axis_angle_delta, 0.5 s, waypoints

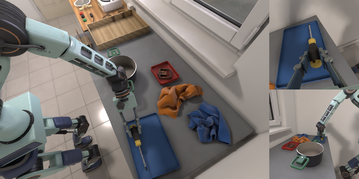R 470 -254 51, -14 -70 -70, -98 19 0, 32. Base. Camera 436 -413 680, 20 49 -85, 87 -49 -7

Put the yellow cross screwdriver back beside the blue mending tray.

position: 0.0 0.1 -1.8; rotation: 0.66 -0.66 -0.37 0.1; gripper: 0.0
base: -0.1 0.0 0.0
